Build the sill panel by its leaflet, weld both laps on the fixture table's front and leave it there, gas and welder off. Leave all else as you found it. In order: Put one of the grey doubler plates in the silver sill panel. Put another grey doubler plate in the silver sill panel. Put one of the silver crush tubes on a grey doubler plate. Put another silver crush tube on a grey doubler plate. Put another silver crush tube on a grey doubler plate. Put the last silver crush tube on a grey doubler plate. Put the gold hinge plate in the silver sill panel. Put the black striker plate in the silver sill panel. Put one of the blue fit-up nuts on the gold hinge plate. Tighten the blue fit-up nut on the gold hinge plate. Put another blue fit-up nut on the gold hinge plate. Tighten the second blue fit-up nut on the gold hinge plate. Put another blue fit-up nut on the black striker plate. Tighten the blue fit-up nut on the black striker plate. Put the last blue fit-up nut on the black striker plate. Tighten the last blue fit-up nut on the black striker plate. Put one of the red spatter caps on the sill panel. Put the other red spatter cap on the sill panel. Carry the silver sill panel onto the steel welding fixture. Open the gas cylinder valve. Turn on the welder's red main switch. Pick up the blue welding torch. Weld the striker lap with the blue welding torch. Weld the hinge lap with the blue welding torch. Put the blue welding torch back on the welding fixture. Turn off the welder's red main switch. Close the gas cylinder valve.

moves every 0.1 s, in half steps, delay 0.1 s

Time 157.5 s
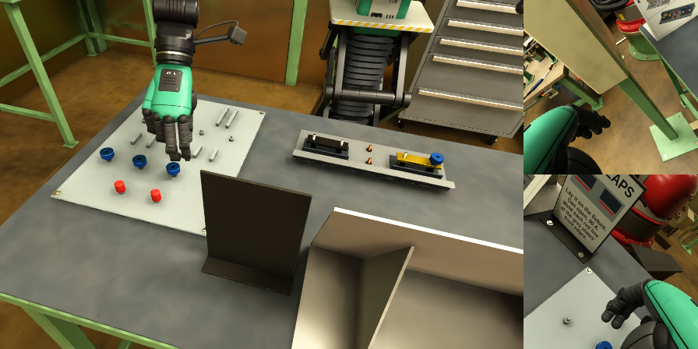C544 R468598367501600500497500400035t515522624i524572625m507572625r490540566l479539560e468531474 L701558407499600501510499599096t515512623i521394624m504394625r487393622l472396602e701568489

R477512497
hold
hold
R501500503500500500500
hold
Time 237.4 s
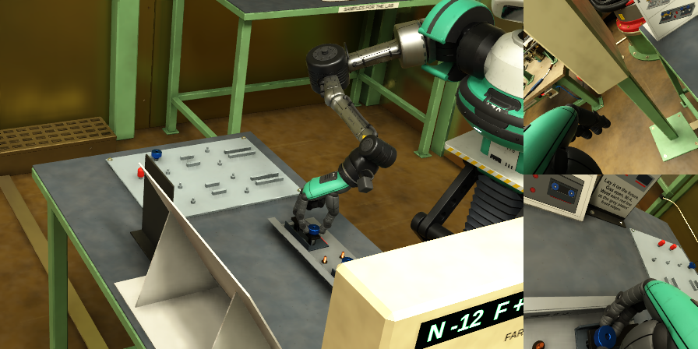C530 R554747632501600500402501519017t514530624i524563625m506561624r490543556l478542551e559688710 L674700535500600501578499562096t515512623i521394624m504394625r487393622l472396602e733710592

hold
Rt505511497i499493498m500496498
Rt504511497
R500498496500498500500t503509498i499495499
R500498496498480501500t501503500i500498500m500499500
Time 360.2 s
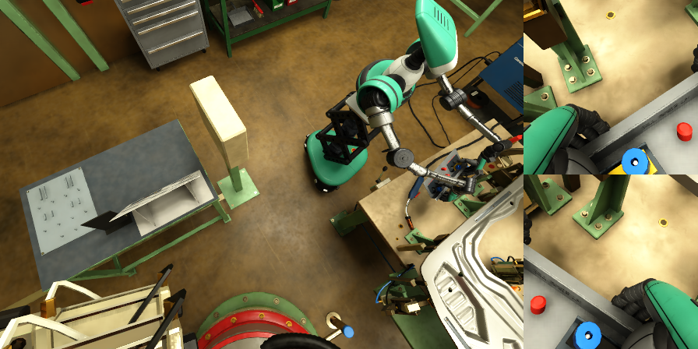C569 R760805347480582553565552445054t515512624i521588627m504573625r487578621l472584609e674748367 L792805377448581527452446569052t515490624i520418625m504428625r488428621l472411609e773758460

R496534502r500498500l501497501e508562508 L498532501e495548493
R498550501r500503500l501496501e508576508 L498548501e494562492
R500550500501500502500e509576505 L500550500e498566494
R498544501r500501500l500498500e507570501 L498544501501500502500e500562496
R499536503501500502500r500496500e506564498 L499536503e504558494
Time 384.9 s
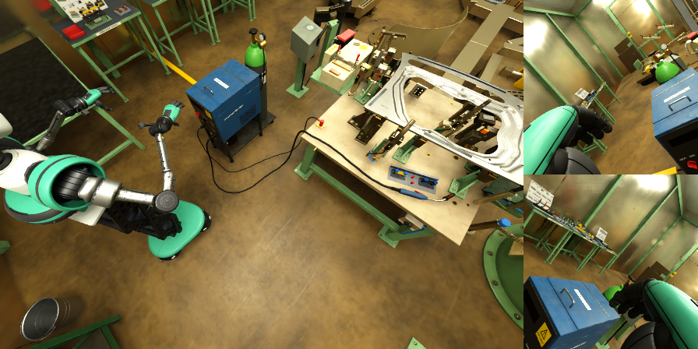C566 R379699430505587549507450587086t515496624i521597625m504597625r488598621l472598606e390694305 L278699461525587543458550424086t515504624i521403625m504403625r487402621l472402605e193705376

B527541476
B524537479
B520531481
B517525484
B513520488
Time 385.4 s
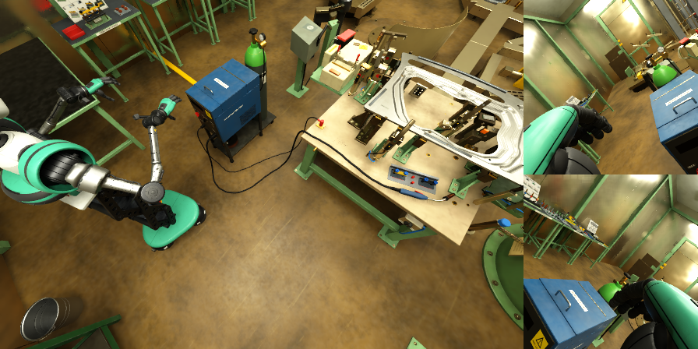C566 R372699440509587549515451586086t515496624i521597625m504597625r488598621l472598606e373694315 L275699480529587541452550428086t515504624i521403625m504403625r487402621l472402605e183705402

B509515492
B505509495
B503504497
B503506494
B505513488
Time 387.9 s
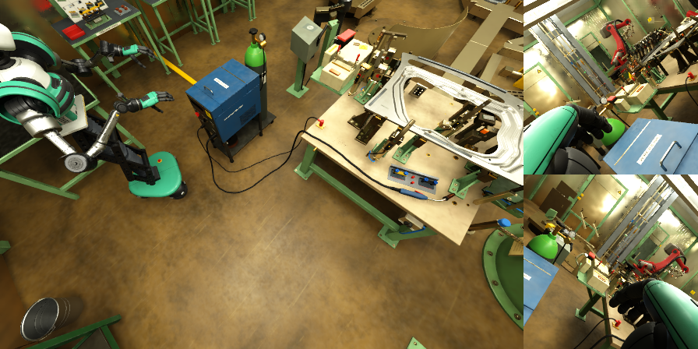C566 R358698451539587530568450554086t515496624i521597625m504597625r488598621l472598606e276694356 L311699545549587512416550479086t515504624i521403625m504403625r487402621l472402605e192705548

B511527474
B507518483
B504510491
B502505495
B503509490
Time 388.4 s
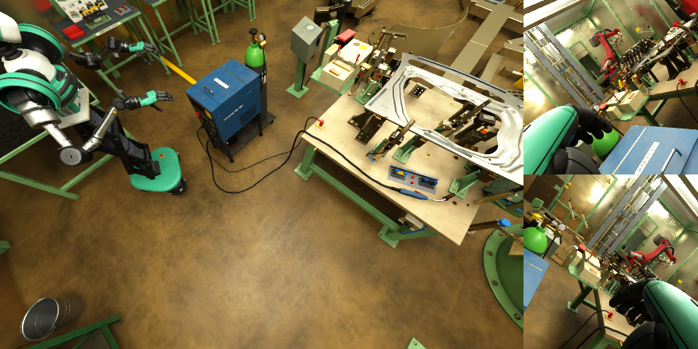C566 R357699452541587527572451549086t515496624i521597625m504597625r488598621l472598606e267694365 L318699550549587508415550485086t515504624i521403625m504403625r487402621l472402605e199705562

B506519481
B510529470
B513538461
B515547452
B518555445
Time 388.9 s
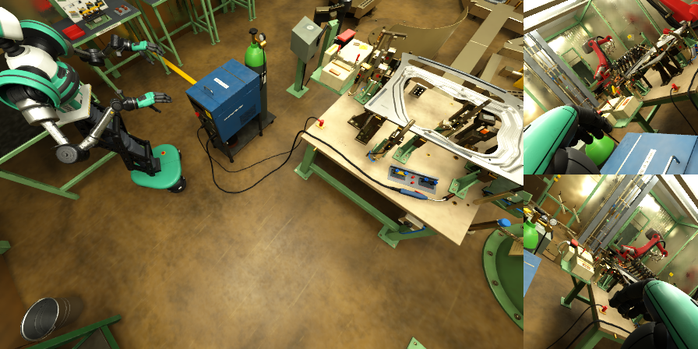C566 R355699450543587524576450543086t515496624i521597625m504597625r488598621l472598606e259694372 L324699551550587504414550492086t515504624i521403625m504403625r487402621l472402605e206705574

B521560438
B524564432
B525567429
B526569427
B526570427
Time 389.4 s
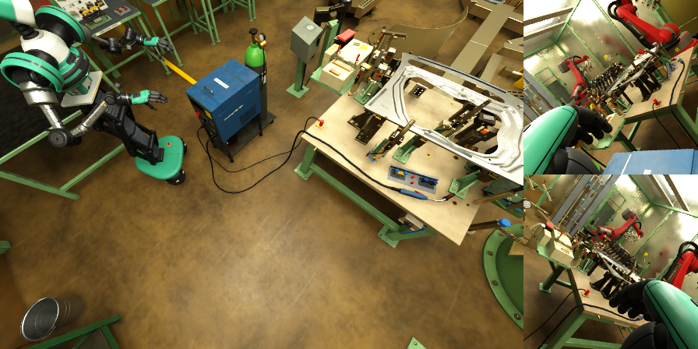C566 R350699452548587514583450525086t515496624i521597625m504597625r488598621l472598606e238694396 L341699557550587493414550511086t515504624i521403625m504403625r487402621l472402605e231705605

B525569428
B524566432
B522562436
B520557442
B517550448
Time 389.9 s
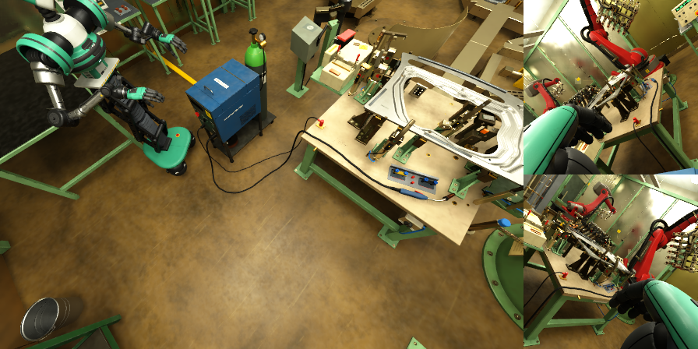C566 R344698456550587502587450505086t515496624i521597625m504597625r488598621l472598606e222694427 L361699560546587481419550531086t515504624i521403625m504403625r487402621l472402605e266705632

B515541457
B511532466
B507523477
B503513487
B501506494
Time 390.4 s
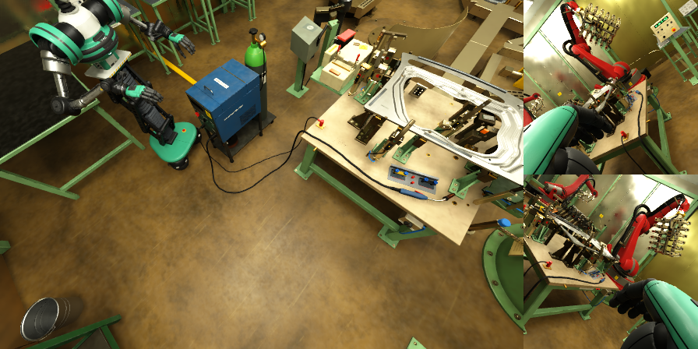C566 R342699458549587495587451493086t515496624i521597625m504597625r488598621l472598606e217694447 L373700558543587475424550542086t515504624i521403625m504403625r487402621l472402605e289705643

B499506494
B498512488
B497519481
B497525475
B496531469
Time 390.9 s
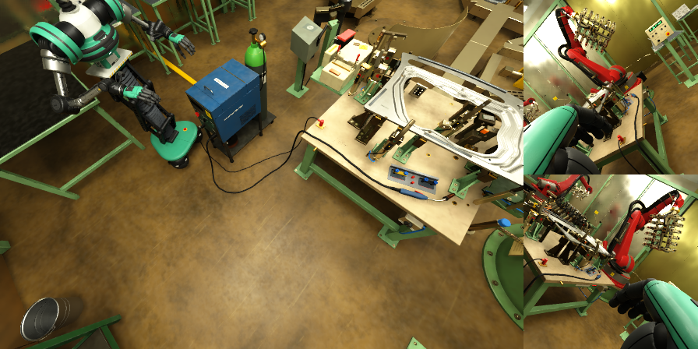C566 R338699457549587494586450489086t515496624i521597625m504597625r488598621l472598606e214694453 L374699556542587474426550546086t515504624i521403625m504403625r487402621l472402605e293705646

B495537463
B495542457
B495546452
B494550448
B493554446
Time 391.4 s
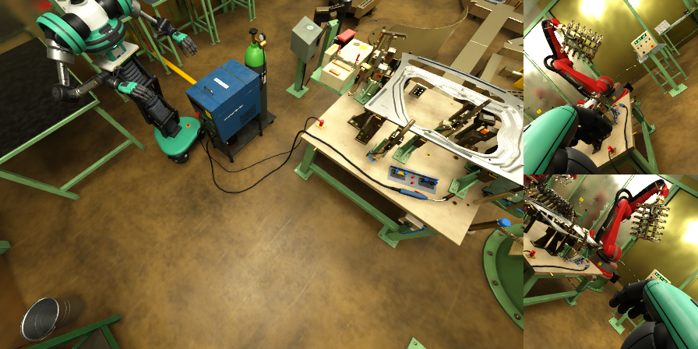C566 R328699464548587487584450478086t515496624i521597625m504597625r488598621l472598606e204694475 L376699557538587468433550555086t515504624i521403625m504403625r487402621l472402605e309705657

B494557444
B494558442
B494559440
B494558441
B494557442
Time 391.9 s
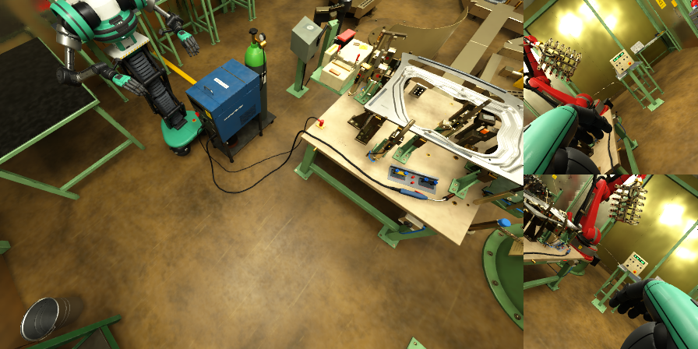C566 R315698476544587478578450462086t515496624i521597625m504597625r488598621l472598606e195694511 L381699558531587461445550567086t515504624i521403625m504403625r487402621l472402605e334705668

B494555444
B494554446
B494550450
B494546454
B495541458
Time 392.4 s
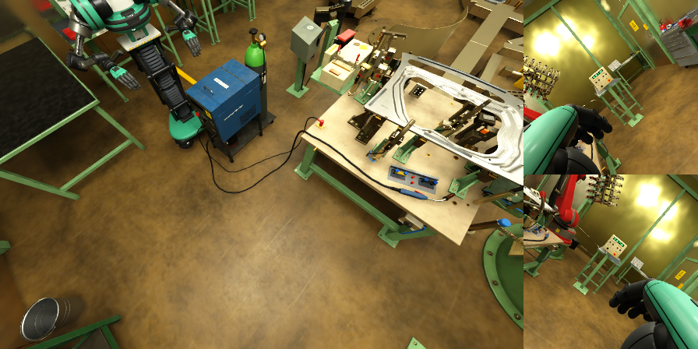C566 R305699489539587469569450447086t515496624i521597625m504597625r488598621l472598606e194694547 L385699557523587456459550576086t515504624i521403625m504403625r487402621l472402605e360705674

B496536463
B496530469
B497524476
B497517483
B498510490
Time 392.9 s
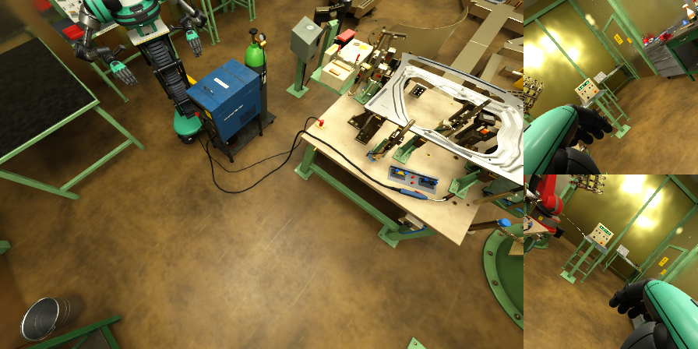C566 R300699499535587465562450439086t515496624i521597625m504597625r488598621l472598606e197694571 L388699556517587453469550581086t515504624i521403625m504403625r487402621l472402605e378705675

hold
hold
hold
hold
hold
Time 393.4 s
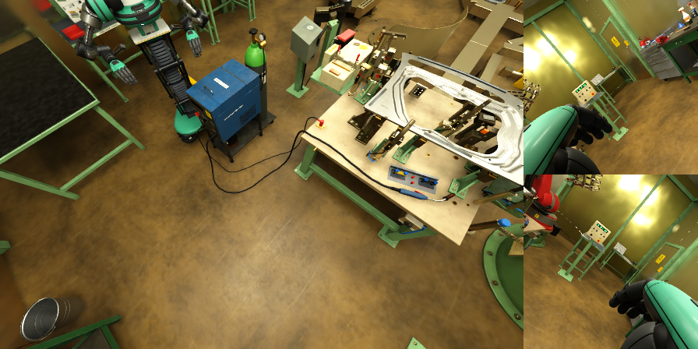C566 R298699499535587464561450438086t515496624i521597625m504597625r488598621l472598606e197694572 L387699556517587453470550581086t515504624i521403625m504403625r487402621l472402605e379705676

hold
hold
hold
hold
hold
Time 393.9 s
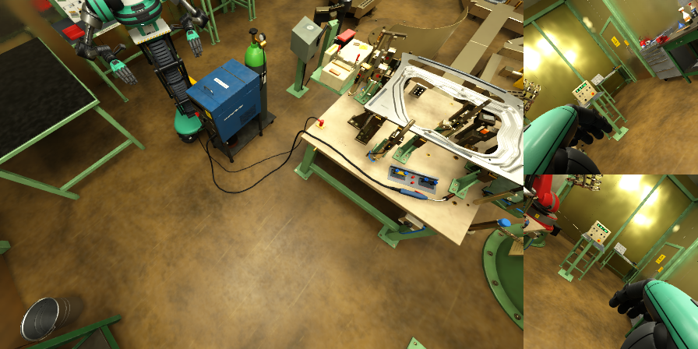C566 R299699499534587464561450438086t515496624i521597625m504597625r488598621l472598606e197694572 L388699556517587453470550581086t515504624i521403625m504403625r487402621l472402605e379705676

Lt500501500i501498500m500499500r500503500
Lt500504500i502495500m500496500r500523497l501512504
Lt500506499i502496500m501493500r501549479l504540500
Lt500506499i502496500m502493500r502550454l507557477
Li501496499m502495500r503530452l505543454
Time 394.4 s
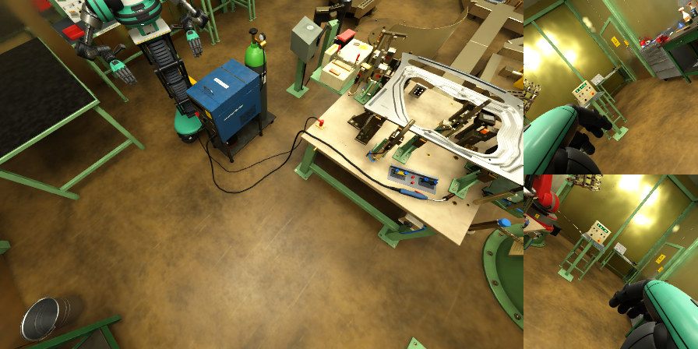C566 R299699499535587464561450438086t515496624i521597625m504597625r488598621l472598606e197694572 L387699556517587453470550581095t515508624i522398625m505399625r487431616l474420610e379705676

Lr501508469l502517458
Ll500500481
Lr500499497l500498494
Ll500499497
L508500501502498500500
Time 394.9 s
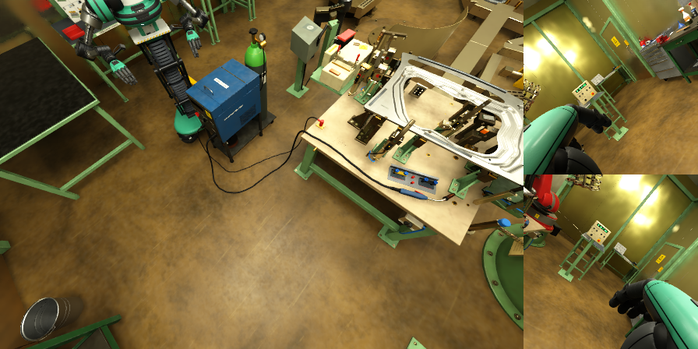C566 R299699499535587464561450438086t515496624i521597625m504597625r488598621l472598606e197694572 L387699556517587453470550581096t515512623i523394624m506394625r490460567l478461562e379705676

L537502508506494495500l501500498e504496500
L587506519513488489500e510492501
L641508537522480483500e516486500
L688504564530472483500e522480500
L722498598538466484500e526474499
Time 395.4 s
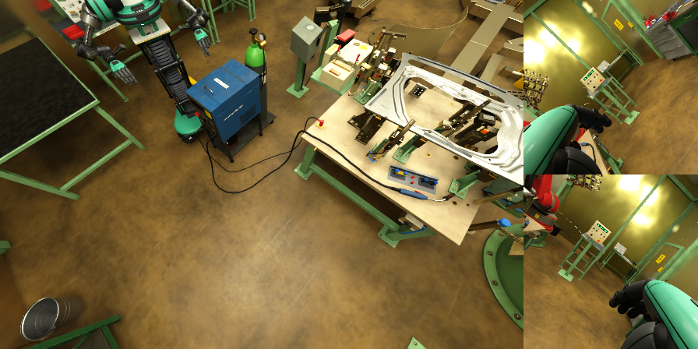C566 R298699499535587464561450438086t515496624i521597625m504597625r488598621l472598606e197694572 L408701561528589465466543583096t515512623i523394624m506394625r490459566l479461560e381704676

L736494635543464489500e528470501
L734488671544466499500e530466503
L712486702541470509500e531464505
L679488720534478518500e531462507
L637494722525488527500e529464509
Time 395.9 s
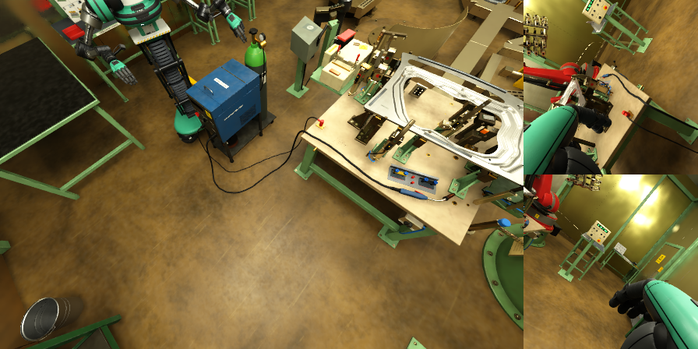C566 R299699499535587464561450438086t515496624i521597625m504597625r488598621l472598606e197694572 L464699602533594506444514582096t515512623i523394624m506394625r490459566l479461560e388696676

L596502711514498533500e527464511
L557508685504506534500e524466513
L529512652493514529500e517470512
L511512617487518524500e515472510
L499514585484518520500e511476509
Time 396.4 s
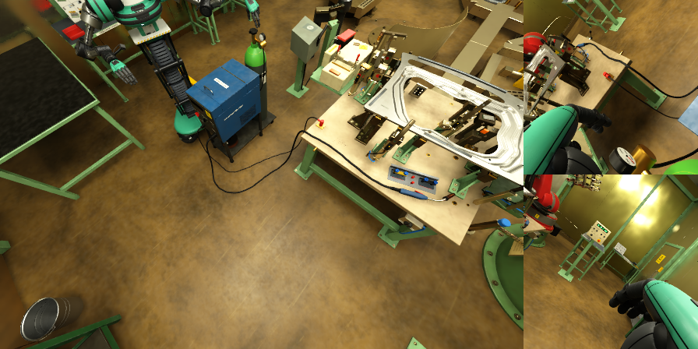C566 R299699499535587464561450438086t515496624i521597625m504597625r488598621l472598606e197694572 L482701648508599510447496584096t515512623i523394624m506394625r490459566l479461560e394688679

L494510557485514514500e509482509
L494506533491510507500e505490506
L498502514496506502500
L498500504
hold
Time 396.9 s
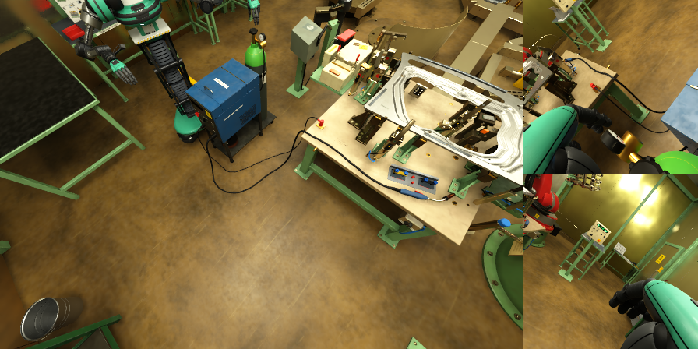C566 R299699499535587464561450438086t515496624i521597625m504597625r488598621l472598606e197694572 L481703658500600500455500590096t515512623i523394624m506394625r490459566l479461560e396684681

hold
hold
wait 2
L498514502t500492501i500507501m500504500
L498528504t500491501i500509501m500509500
L496540504t500492501i500508501m500505500
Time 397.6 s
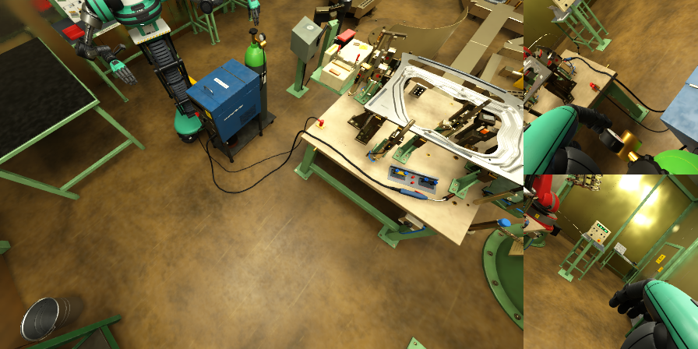C566 R299699499535587464561450438086t515496624i521597625m504597625r488598621l472598606e197694572 L480704658500600500455500589095t515507624i523399625m506396625r490459566l479461560e395684681

L496540504m500505500
L498542504t500496500i500502500m500502500r500500499
L498540504t500490501i500505500m500505500r500500498l500499498
L496542504t500499500i501500500m500501500r500501500l500499500
L496540504t500503500m500501500r500500501l500500501
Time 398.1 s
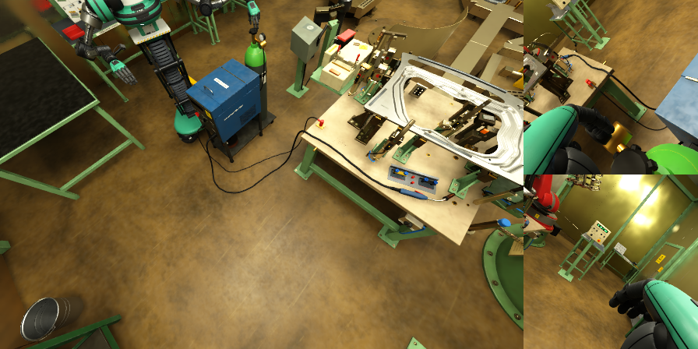C566 R299699499535587464561450438086t515496624i521597625m504597625r488598621l472598606e197694572 L480715659500600500455500589076t515497625i523407625m506404625r490459565l479461558e393688681

L496540504i500498500r500500501
L498534504
L498522502
L500508502
hold
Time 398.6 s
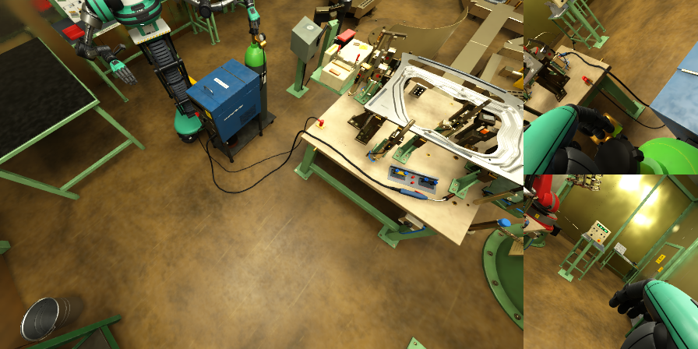C566 R299699499535587464561450438086t515496624i521597625m504597625r488598621l472598606e197694572 L479723660500600500455500589082t515501625i524405625m506404625r490460566l478461560e391691681

Lt500499500i500502500m500503500
Lt500496500i500505500m500505500
Lm500505500
Lt500497500i500505500m500505500
Lt500497500i500505500m500505500
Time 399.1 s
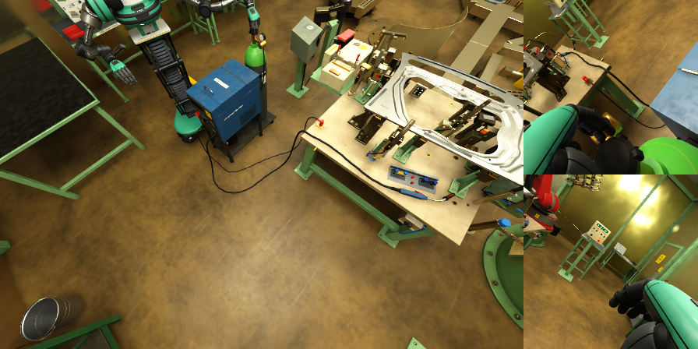C566 R299699499535587464561450438086t515496624i521597625m504597625r488598621l472598606e197694572 L479723660500600500455500589073t515497625i524409625m506409625r490460566l478461560e391691682

Lt500497500i500505500m500505500
Lt500497500i500505500m500505500
Lt500497500i500505500m500505500
Lt500497500i500505500m500505500
Lt500497500i500501500m500505500
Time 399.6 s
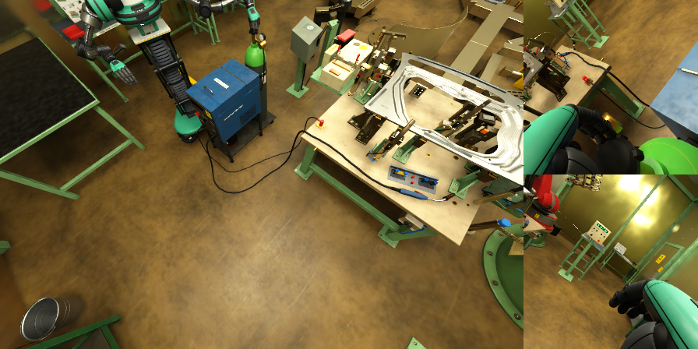C566 R299699499535587464561450438086t515496624i521597625m504597625r488598621l472598606e197694572 L479723660500600500455500589061t515493625i524417625m506417625r490460566l478461560e391691682

Lt500496500i500499500m500499500
Li500499500m500499500
Lt500496500
Lt500496500
Lt500500499i500501500m500501500
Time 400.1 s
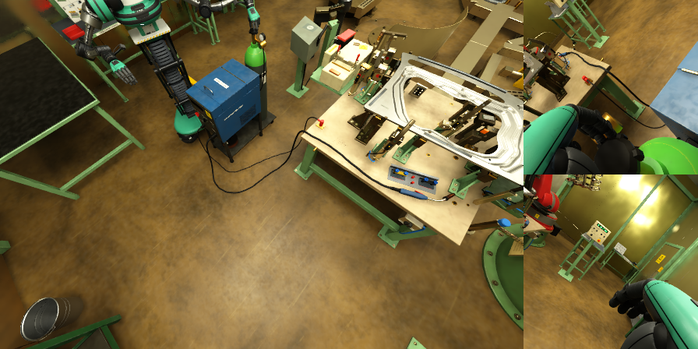C566 R299699499535587464561450438086t515496624i521597625m504597625r488598621l472598606e197694572 L479723660500600500455500589058t515489625i524416625m506417625r490460566l478461560e391691682

Lt501492499i500505500m500505499r500500498l500500499
Lt501484498i499509499m500509498r500500497l501500497
Lt501479497i499511499m500511498r500500497
Lr500500497l501499497
Lt501477497i499512499m500512498r500500497
Lr500500497l500500498
Lr500500497l500500498
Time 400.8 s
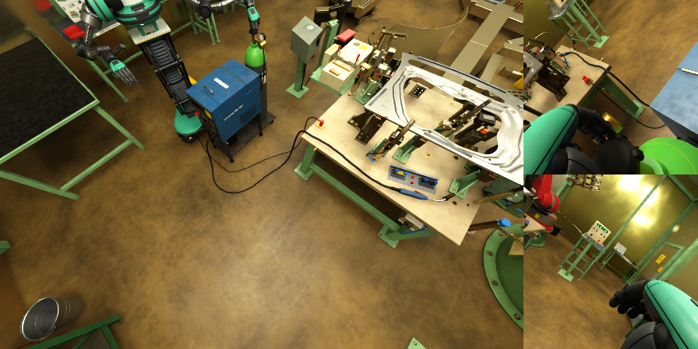C566 R299699499535587464561450438086t515496624i521597625m504597625r488598621l472598606e197694572 L479723660500600500455500589054t515487624i523418625m507419625r490460561l479460556e391691682

hold
Lm499512498r500499497l500499498
hold
hold
L498496500r500499499l500499498
hold
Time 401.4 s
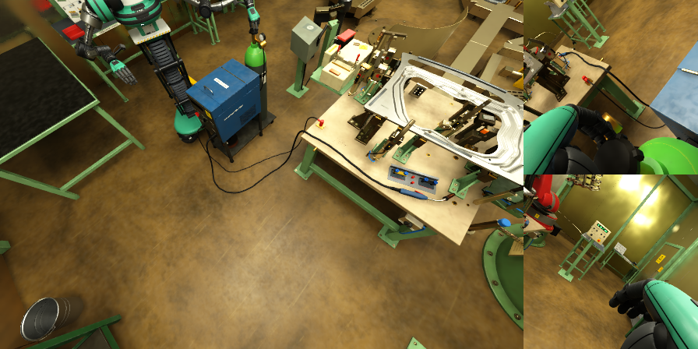C566 R299699499535587464561450438086t515496624i521597625m504597625r488598621l472598606e197694572 L479723660500600500455500589054t515488624i523419625m506419625r490459557l478459552e391691682

hold
Lr499499499
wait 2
L500496500500484500500
L500496500500466500500
L498496502500446500500
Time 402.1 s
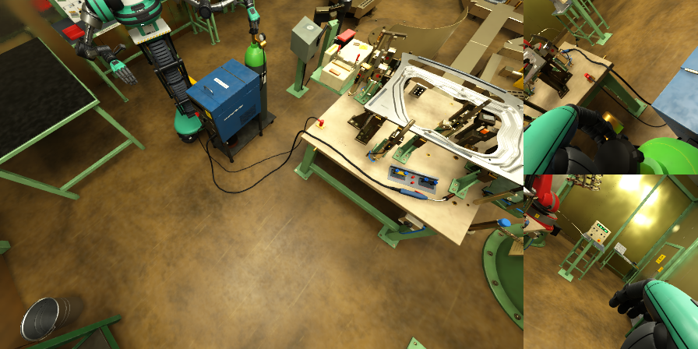C566 R299699499534587464561450438086t515496624i521597625m504597625r488598621l472598606e197694572 L479723660500600500450500586054t513488624i524419625m506419625r489458556l478458551e390692681

L500498502500430500500
L500498502500422500500t506477497r500499500
L500496502500420498500e464540466
L500498502500420500500
L500498502500418500500t507477497m499513497
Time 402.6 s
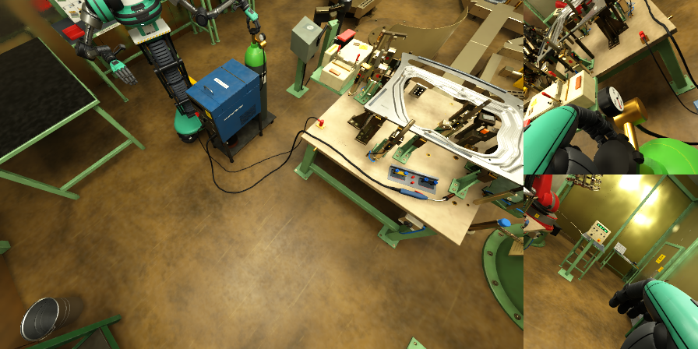C566 R299699499534587464561450438086t515496624i521597625m504597625r488598621l472598606e197694572 L479723660500600500409500542054t512487624i524419626m507418626r490457556l478458551e381703677

L498498502500418500500
L498498502500418500500
L498498502500420500500
L498498502502420500500
L498498500502420500500
